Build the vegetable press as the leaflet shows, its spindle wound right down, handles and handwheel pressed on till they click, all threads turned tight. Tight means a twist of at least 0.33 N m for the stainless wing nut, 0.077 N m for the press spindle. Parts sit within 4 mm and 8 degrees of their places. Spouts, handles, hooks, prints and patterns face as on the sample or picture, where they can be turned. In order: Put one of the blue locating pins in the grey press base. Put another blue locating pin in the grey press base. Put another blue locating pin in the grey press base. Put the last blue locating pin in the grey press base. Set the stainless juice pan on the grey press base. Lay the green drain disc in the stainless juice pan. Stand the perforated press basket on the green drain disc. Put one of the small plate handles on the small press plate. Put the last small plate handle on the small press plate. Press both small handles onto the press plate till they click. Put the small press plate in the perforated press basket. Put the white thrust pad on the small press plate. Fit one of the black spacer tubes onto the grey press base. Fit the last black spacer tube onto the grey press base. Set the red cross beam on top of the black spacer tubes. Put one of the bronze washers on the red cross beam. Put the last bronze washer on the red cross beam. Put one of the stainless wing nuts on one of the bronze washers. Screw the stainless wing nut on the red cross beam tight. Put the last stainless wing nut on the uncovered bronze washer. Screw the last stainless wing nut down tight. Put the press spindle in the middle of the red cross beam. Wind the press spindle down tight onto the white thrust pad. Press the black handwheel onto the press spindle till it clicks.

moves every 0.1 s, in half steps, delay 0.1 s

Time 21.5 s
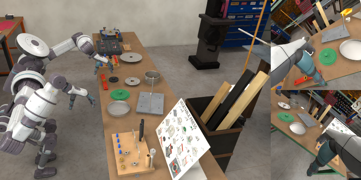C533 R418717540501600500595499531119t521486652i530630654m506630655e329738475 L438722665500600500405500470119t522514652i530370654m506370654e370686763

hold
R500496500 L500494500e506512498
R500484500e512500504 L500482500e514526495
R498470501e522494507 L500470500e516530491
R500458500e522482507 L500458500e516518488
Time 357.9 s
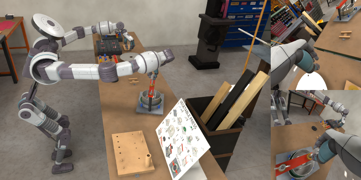C533 R540715634500600502439499580023t522538653i530581654m506581654e460670570 L490728816500600501411499546016t521460653i530424655m506424655e358687817

R498522501
R497508500t502525491i499485495m501491497
hold
hold
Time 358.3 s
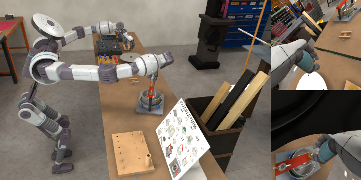C533 R540718634501600502440499580023t521538653i530580654m506581654e460673569 L490728817500600501411499546016t521460653i530424655m506424655e358687817

hold
R499510498t502519494i500489497m500493498
Rt501506498i500496499m500498499
Rt500499500i500501500m500501500
hold
Ri500501500m500501500
Rt500499500i500501500m500501500
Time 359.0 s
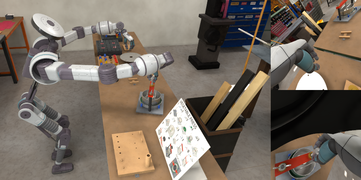C533 R540719634501600502440499580026t521536653i530582654m505582654e460673569 L490728817500600501411499546016t521460653i530424655m506424655e358687817

Rt500498500i500503500m500503500
R500504500t500492500i500508500m501508500
Rt500488500i500511500m501512500
Rt500487500i500512500m500512500
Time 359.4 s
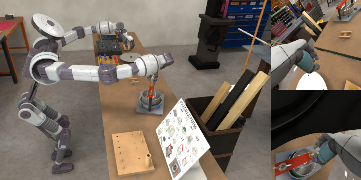C533 R540719634501600502439499580032t521533653i530585654m506585654e460673569 L490728816500600501411499546016t521460653i530424655m506424655e358687817

Rt500488500i500512500m500510500
Rt500490500i500510500m500508500
Ri500506500
Ri500501500m500502500
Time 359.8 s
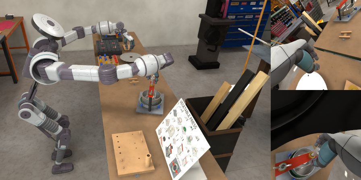C533 R540719634501600502439499580061t521518653i530600654m506599654e460673569 L490728816500600501411499546016t521460653i530424655m506424655e358687817

hold
hold
R498498504
R488488521498500501500e500484503
R477480536496500501500
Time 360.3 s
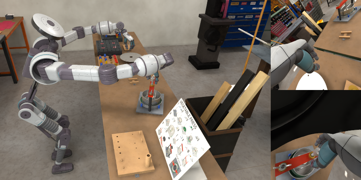C533 R540719634501600502439499580066t521515653i530601654m506601654e460673569 L490728816500600501411499546016t521460653i530424655m506424655e358687817

R465482530
R458494510
R464500508t501505500
R473500521t501507500
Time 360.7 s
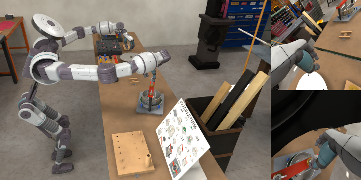C533 R533717639501600500440501580072t521509653i530601654m506601654e458671565 L490728817500600500411499546016t521460653i530424655m506424655e358687817

R492502537t500508500
R511502544t497508500e513496535
R531504537t493508500e516494550
R543506523t489506500
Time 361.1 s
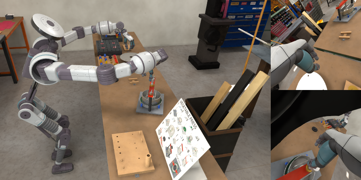C533 R530717644500600500440500580068t534513653i530601654m506601654e458671565 L490728816500600501411499546016t521460653i530424655m506424655e359687817

R549506500t485498500
R543510477t482488500
R522514458t484481500
R497512448t491479500
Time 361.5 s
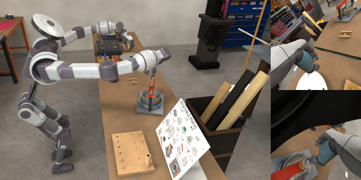C533 R537717647500600500440500580050t520531652i530601654m506601654e461671574 L489728818500600500411500545016t521460653i530424655m506424655e358688817

R473508455t498483500
R460506475t504489501
R460504502t507495501e487496460
R470502524t509500502
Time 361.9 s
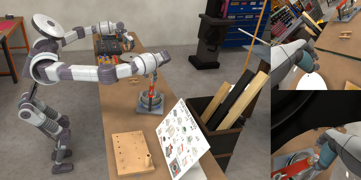C533 R534718638501600500439500580073t510508651i530601654m506601654e459672565 L490728816500600501411499546016t521460653i530424655m506424655e359688817

R489504537t509505502
R507506541t505510501
R527506538t500515501
R540508528501498502500t493519501
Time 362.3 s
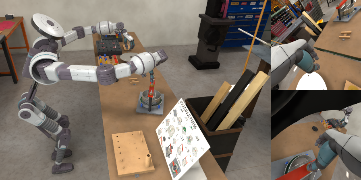C533 R530718643501600500440501580083t529498653i530601654m506601654e458671564 L490728816500600501411499546016t521460653i530424655m506424655e359687817

R544510513t486521500
R539510499t481523500
R520512486t480526500e503498510
R499512478t482527499e497500485
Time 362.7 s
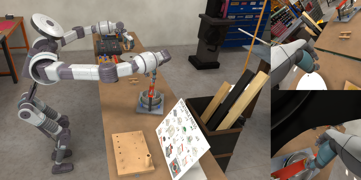C533 R537718643501600499442501581078t533503653i530601654m506601654e461672572 L490728816500600501411499546016t521460653i530424655m506424655e359687817

R475510476t490523498e487502458
R460510482t497519498
R456510500t505517499
R459508519t513519501
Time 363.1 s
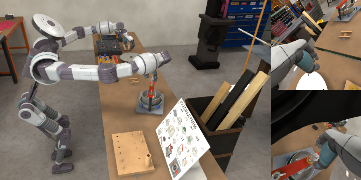C533 R535720639501600499440501580068t504513651i530601654m506601654e459671566 L490728817500600500411499545016t521460653i530424655m506424655e358688817

R475508540t513523500
R495508552t511526500
R521510551t502522498
R541512534t497508499
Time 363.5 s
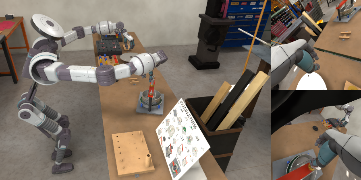C533 R529720642501600499441501581055t526526653i530601654m506601654e458672564 L489727816500600501411500546016t521460653i530424655m506424655e359688817

R546512506t497498500
R538506481t497492501e509500533
R519502462t498487502e501498504
R501502453t500482502e493500476
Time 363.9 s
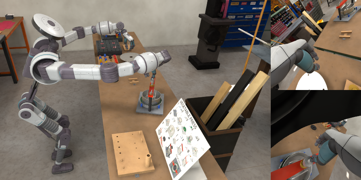C533 R537721647500600500440500580044t521537651i530601654m506601654e462673574 L490729817500600500411499545016t521460653i530424655m506424655e358688817

R480504455t506480502e484498450
R463504465t511483502
R455502485t515492502
R457502508t515501501
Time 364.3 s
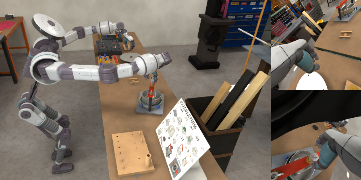C533 R536722639500600500439500579072t513509652i530601654m506601654e459672567 L491728817500600500411499546016t521460653i530424655m506424655e359687817

R479502529t508503500
R497504537t501504500
R505504528t495504500
Rt491506500
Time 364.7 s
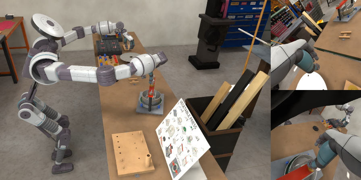C533 R529722643500600500440500580072t531509653i530601654m506601654e458673564 L490728816500600501411500546016t521460653i530424655m506424655e358687817

Rt489504500
Rt487502500
Rt485501499
Rt483500499
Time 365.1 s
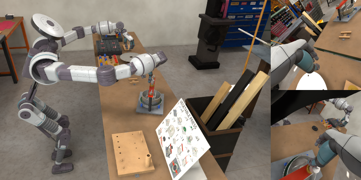C533 R529722644500600500441500581064t531517653i530601654m506601654e458673564 L490728816500600501411500546016t521460653i530424655m506424655e358687817

Rt481498499
Rt481495499
Rt481492499
Rt485488499
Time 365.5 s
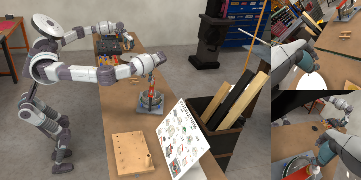C533 R529722645500600500441500581056t523525653i530601654m506601654e458673564 L489728817500600501411500546016t521460653i530424655m506424655e358687817

Rt490484499
Rt494481499
Rt497479499
Rt499477500
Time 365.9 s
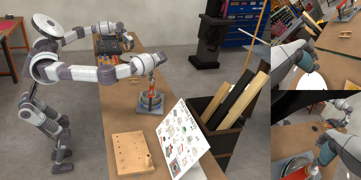C533 R529722646500600500440500580055t512526652i530601654m506601654e459673565 L490728817500600500411500545016t521460653i530424655m506424655e358687817

R509504489t501475500
Rt504473500
R520502486t506471500
R536500485t507471500
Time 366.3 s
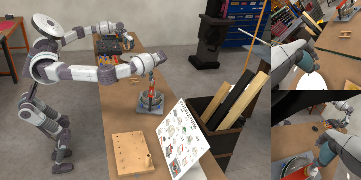C533 R529722647500600500439500579057t513524652i530601654m506601654e459673565 L489728817500600500411500546016t521460653i530424655m506424655e358687817

R548500478t506469499
R554506469t503465498e511500536
R545510456t503461498e508500521
R526514440t509464497e497500492
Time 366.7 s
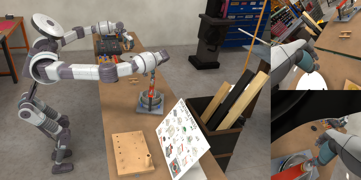C533 R535720648501600500439500579058t515523652i530601654m506601654e461673573 L489728818500600500411500545016t521460653i530424655m506424655e358687817

R497504448t507495499
R475496464t500518502
R462498485t498524503
R461500503t498519502
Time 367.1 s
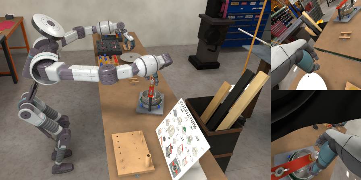C533 R536723636500600500440500580085t523496651i530601654m506601654e459673567 L491728815500600501411499546016t521460653i530424655m506424655e359687816

R470504516
R484506526
R502504533
R519502538e516498543
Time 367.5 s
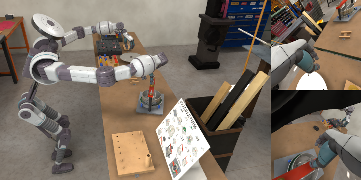C533 R530723639501600500440501580068t522513653i530601654m506601654e457673561 L490728817500600500411499546016t521460653i530424655m506424655e358687817

R534502530t495504499e517496552
R544504518
R543506502t486504500
R534506486t481505500
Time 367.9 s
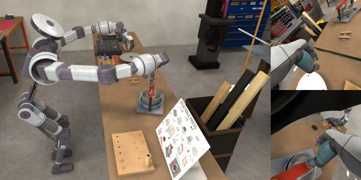C533 R534723642500600500441500581070t540511653i530601654m506601654e460673569 L489727816500600501411500546016t521460653i530424655m506424655e359687817

R511508477t483510500
R486508470t484511499
R469502473
R460500485e480494451
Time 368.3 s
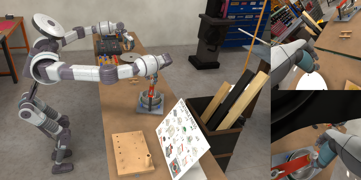C533 R538724639500600500440500580066t517515653i530601654m506601654e460674569 L490729817499600500411499545016t521460653i530424655m506424655e358687817

R463502504t501505500
R471502525t504506500
R491500539t506505500
R510502545t504506500
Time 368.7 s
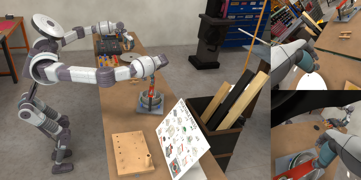C533 R530724637501600500440500580067t515514653i530601654m506601654e457674561 L490728816500600501411499546016t521460653i530424655m506424655e359687817

R528502539t500507500
R540504528t493508499
R546506509e517500552
R543508494t477504499e512496541
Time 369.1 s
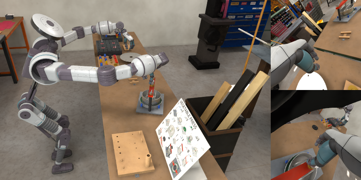C533 R533724642500600500442500581064t539517653i530601654m506601654e459674567 L489727816500600501411500546016t521460653i530424655m506424655e359687817

R530508484t475503500
R508510480t477506499
R492510481t485507499
R491500487
